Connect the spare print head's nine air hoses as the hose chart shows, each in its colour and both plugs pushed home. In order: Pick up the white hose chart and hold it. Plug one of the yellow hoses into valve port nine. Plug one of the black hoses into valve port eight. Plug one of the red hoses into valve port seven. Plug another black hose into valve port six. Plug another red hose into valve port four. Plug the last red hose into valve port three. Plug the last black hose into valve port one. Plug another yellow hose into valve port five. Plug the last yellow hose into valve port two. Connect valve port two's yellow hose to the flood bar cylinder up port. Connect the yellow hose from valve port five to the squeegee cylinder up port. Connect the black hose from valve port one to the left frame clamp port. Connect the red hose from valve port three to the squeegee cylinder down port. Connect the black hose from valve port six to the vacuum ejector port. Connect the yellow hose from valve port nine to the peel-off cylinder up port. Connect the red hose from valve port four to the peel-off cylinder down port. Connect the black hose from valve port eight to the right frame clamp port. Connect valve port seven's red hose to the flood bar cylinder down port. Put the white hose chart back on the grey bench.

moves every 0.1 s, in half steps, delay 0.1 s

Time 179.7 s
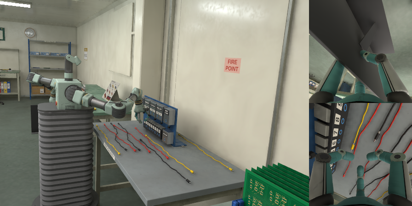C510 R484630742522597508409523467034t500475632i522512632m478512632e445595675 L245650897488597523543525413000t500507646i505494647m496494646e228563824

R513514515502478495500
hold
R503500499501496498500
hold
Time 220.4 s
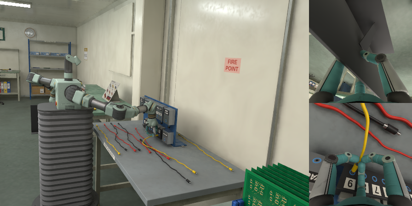C510 R506653725511599504468500595004t500489634i508505633m494506629e446598678 L245650897488597523543525413000t500507646i505494646m496494645e228563824

R510496502505502489500t500510494i489493492m502496498
R510496502507502490500i488492491m503495497
Rt500511493i487492490m503495496
hold
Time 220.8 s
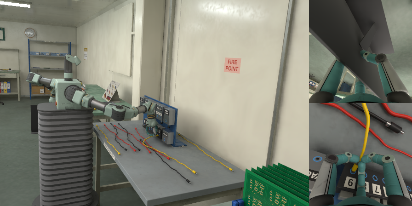C510 R507653726516599506468500595003t500489634i508505634m495506629e445599676 L245650897488597523542525413000t500507646i505494646m496494645e228563824

hold
hold
R495494496
R484494491
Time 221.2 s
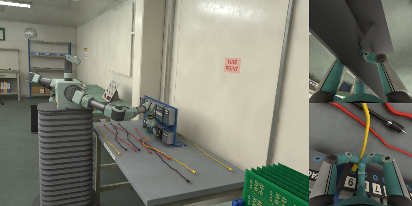C510 R507653726517598507468499595003t500489634i508505634m496506629e444599675 L245650897488597522543525413000t500507646i505494646m496494645e228563824

R470496484
R460500477500500500500i488492491m502495497
R465498480
Rt500508495i491494494m499497499
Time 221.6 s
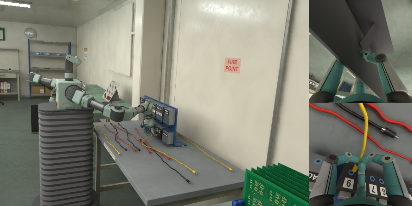C510 R502653724518598507468499595003t500489634i508506634m496506629e443599671 L245650897488597522543525413000t500507646i505494646m496494645e228563824

Rt500506496i493495495m498497500
hold
Rm498497500
R499498497
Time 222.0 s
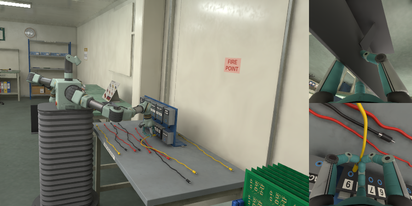C510 R501652723518598507468499595003t500489634i508506634m495507630e442599668 L245650897488597522543525413000t500507646i505494646m496494645e228563824

hold
hold
hold
hold
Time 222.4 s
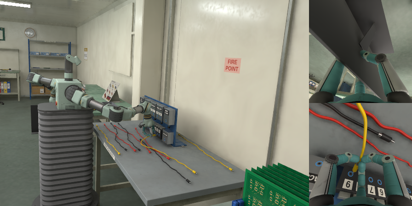C510 R501652723518598507468499595003t500489634i508506634m495507630e442599668 L245650897488597522543525413000t500507646i505494646m496494645e228563824

R507498499498502504500
R514498502498506505500
R520498505497508507500
R520498505497508507500
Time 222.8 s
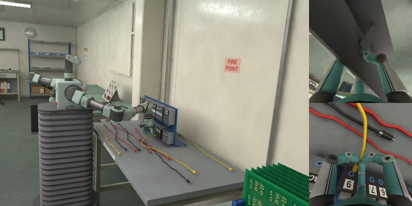C510 R503652724515599505470499596003t500489634i508506634m495507630e443598672 L245650897488597522543525413000t500507646i505494646m496494645e228563824

R515498505498506505500
R512500503
R510502502
R508502501
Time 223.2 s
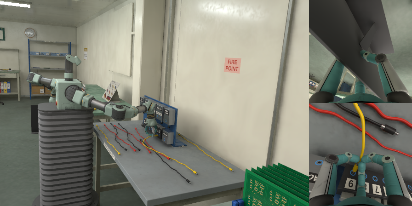C510 R505653725513599504473500596003t500489634i508506634m495507630e445598676 L245650897488597522543525413000t500507646i505494646m496494645e228563824

R510500502
R510500502
hold
R508498501t500507495i491494494m499497499
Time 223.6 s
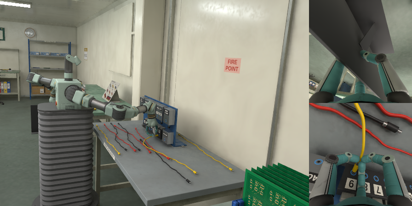C510 R506653725513599504473500596003t500489634i508506634m495507629e445598677 L245650897488597523543525413000t500507646i505494646m496494645e228563824

R510498502501500498500t500508495i490493493m500496499
R510498502502500495500t500509494i489493492m501495498
R512498503503502493500t500510493i488492491m502495497
R512496503505502494500t500511492i487492489m503495496
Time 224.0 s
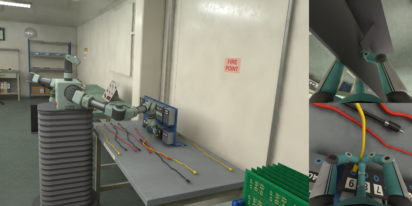C510 R506653725515599504472500596003t500489634i508505634m496506629e445599677 L245650897488597523543525413000t500507646i505494646m496494645e228563824

Rt500512492i486491489m503494496
hold
hold
hold
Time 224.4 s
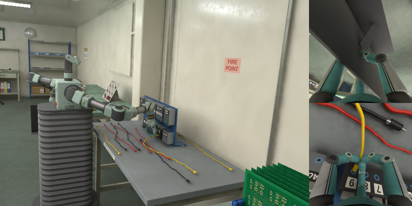C510 R507653726518598506472499596002t500489634i508505634m497506629e444599676 L245650897488597523543525413000t500507646i505494646m496494645e228563824

hold
R499496497
R486496492
R472496485
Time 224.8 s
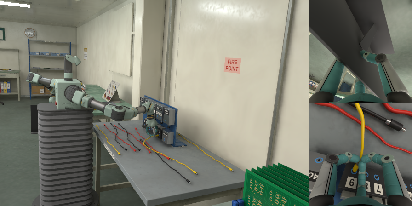C510 R506653726518598506473499596002t500489634i508505634m496507630e444599675 L245650897488597522543525413000t500507646i505494646m496494645e228563824

R461498480
R465498480i487492490m503494496
Rt500510493i488493491m501495497
Rt500507496i492495495m498497500
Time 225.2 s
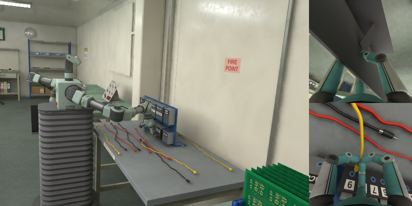C510 R502653723518598506473499596003t500489634i508505634m496507630e442599670 L245650897488597522543525413000t500507646i505494646m496494645e228563824

hold
hold
hold
hold
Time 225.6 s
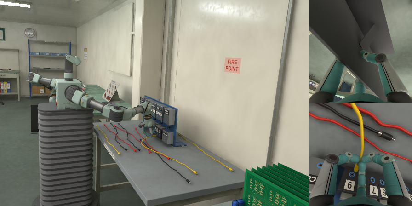C510 R501653723517598506473499596003t500489635i508505635m495507630e442599669 L245650897488597522543525413000t500507646i505494646m496494645e228563824

R497498497
R501498498500502500500
R508496501499506502500
R514496504498510504500
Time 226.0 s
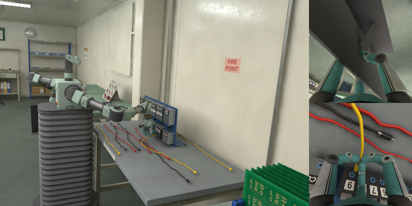C510 R501653723517598506473499596003t500489635i508505635m495507630e442599669 L245650897488597522542525413000t500507646i505494646m496494645e228563824

R517494506498512504500
R515496505497510503500
R514498502
R513500501500504500500
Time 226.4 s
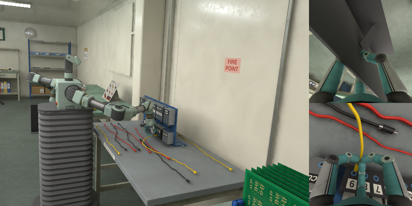C510 R504652725516599503480500598003t500489635i508505635m495507630e444598674 L245650897488597522543525413000t500507646i505494646m496494645e228563824

R510502502
R508502501
R510500502t500508494i491494493m499496499
R512500503t500509494i490494492m501495498
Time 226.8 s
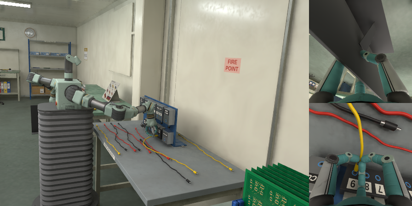C510 R505653725516599503481500598003t500489635i508505635m495507630e445598676 L245650897488597523543525413000t500507646i505494646m496494645e228563824

R514498504t500510493i489493491
R515496507i488492491m503494497
R515496507t500511492i487492490m503494496
R513496506t500512491i485491488m503494495
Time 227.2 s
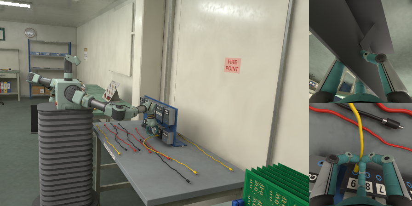C510 R506653725516599503480500598002t500489635i508505634m497506630e445598677 L245650897488597523543525413000t500507646i505494646m496494645e228563824

Rt500513491
R513496506
hold
Rm503493495
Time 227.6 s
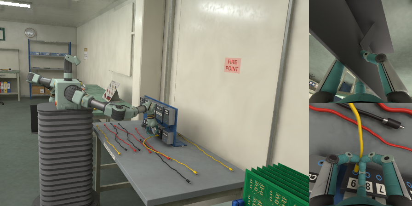C510 R507653725517599503480500598002t500489635i508505634m497506630e445599677 L245650897488597523542525413000t500507646i505494646m496494645e228563824

hold
hold
R511496505502502495500
R511496505506502487500
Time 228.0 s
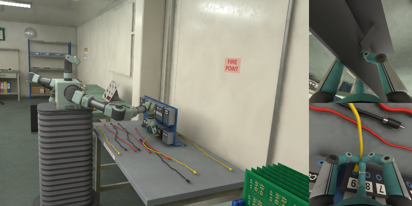C510 R507653725518598504480500598002t500489635i508505635m497506630e445599676 L245650897488597523543525413000t500507646i505494646m496494645e228563824

R509496504510502483500
R507494503511500481500
R505496502508500486500
hold
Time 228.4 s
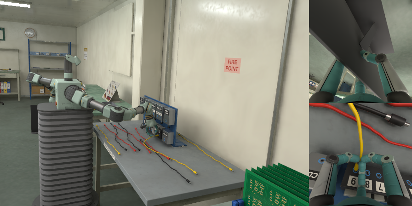C510 R507653726527596508480497598002t500489635i508505634m497507630e443600672 L245650897488597522543525413000t500507646i505494646m496494645e228563824

hold
hold
R496496498
R484496491
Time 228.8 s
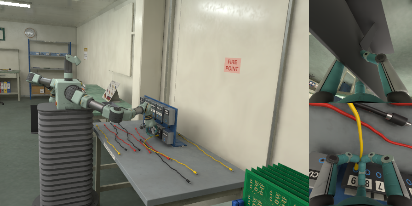C510 R507653726529595509480497598002t500489635i508505634m496507630e442601670 L245650897488597522543525413000t500507646i505494646m496494645e228563824

R470498484
R461500480
R464500482
Rt500510493i488493491m501494497
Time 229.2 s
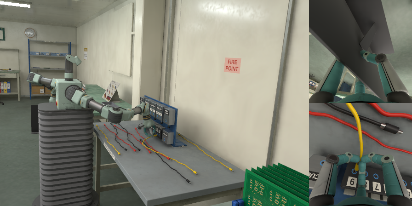C510 R503653724529595509480497598002t500490635i508505634m496507630e440601666 L245650897488597522542525413000t500507646i505494646m496494645e228563824

Rt500508495i491494494m499496499
hold
Rm499496499
hold
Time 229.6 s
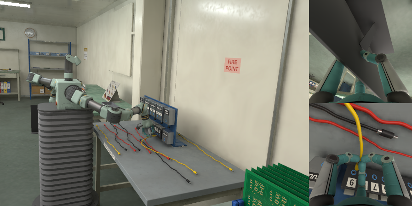C510 R501653723529595509480497598003t500489635i508505635m496507630e439600664 L245650897488597522543525413000t500507646i505494646m496494645e228563824

hold
hold
hold
hold
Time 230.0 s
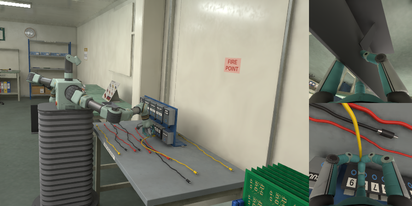C510 R501653723529595509480497598002t500490635i508505635m495506630e439600664 L245650897488597522543525413000t500507646i505494646m496494645e228563824

hold
hold
hold
R507496499499504502500i490494493
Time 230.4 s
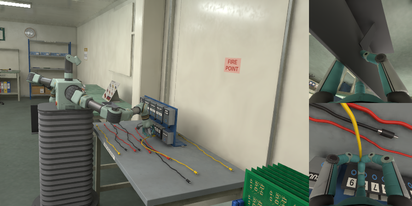C510 R501653723529595509480497598002t500490635i508505635m494506630e439600664 L245650897488597522542525413000t500507646i505494646m496494645e228563824

R513494501496506505500t500509494m501496499
R518492504493508506500m502496498
R520492505493508506500i490493492
R518494504t500509493
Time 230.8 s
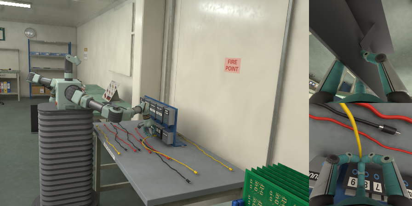C510 R503652724527596506484499599001t500490635i508505635m495505630e441600667 L245650897488597522543525413000t500507646i505494646m496494645e228563824

R512498503i489493492
R511500500
R508502501m503498498
R510502502t500509493
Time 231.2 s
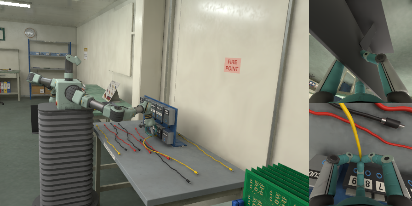C510 R506652725526597504485500599001t500490635i508506635m494503630e443599671 L245650897488597522543525413000t500507646i505494646m496494645e228563824

R510500502i489492491
R512500503t500510492i488492490m504498497
R510498502t500511492i487491490m505498497
R510498502i486491489m505497497
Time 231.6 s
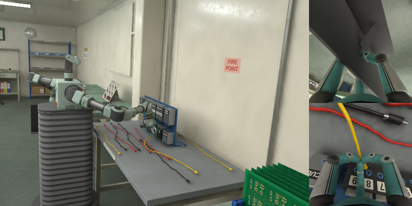C510 R507652725526596504485500599000t500491635i508506635m496502629e443600672 L245650897488597522543525413000t500507646i505494646m496494645e228563824

R510498502t500512491i485490488m505497496
R510498502
hold
Rt500513491
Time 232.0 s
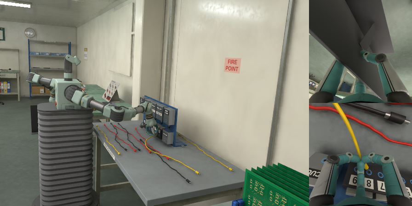C510 R508652725527596504485500599000t500490635i507506635m497503630e443600673 L245650897488597523543525413000t500507646i505494646m496494645e228563824

hold
hold
R496498498
R485498493
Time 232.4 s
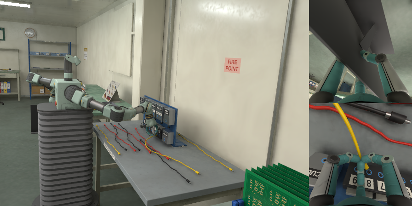C510 R508652725527596504485500599000t500491636i507506635m497503630e443600673 L245650897488597523543525413000t500507646i505494646m496494645e228563824

R471498487m505496495
R461500480
R467498481t500510493i488491491m502498498
R480498486i487491491m503498498
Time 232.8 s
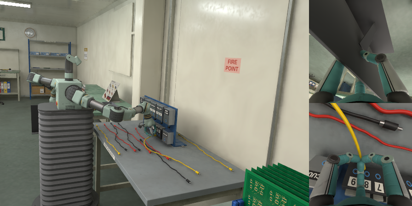C510 R503652724526596504485500599000t500491635i508506635m496503630e442599669 L246650897488597522542525413000t500507646i505494646m496494645e228563824

Rt500510492
Ri487491490m504497497
Rt500511492
Rm505497496
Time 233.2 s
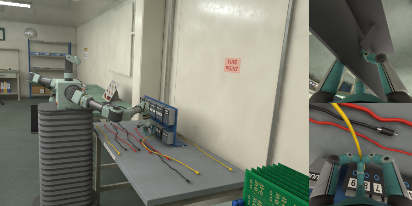C510 R502652723526596504485500599000t500491636i508506635m495503630e441599667 L245650897488597522543525413000t500507646i505494646m496494645e228563824

Ri486490489
Rt500511491
R495496496499498502500
R488492497500490504500
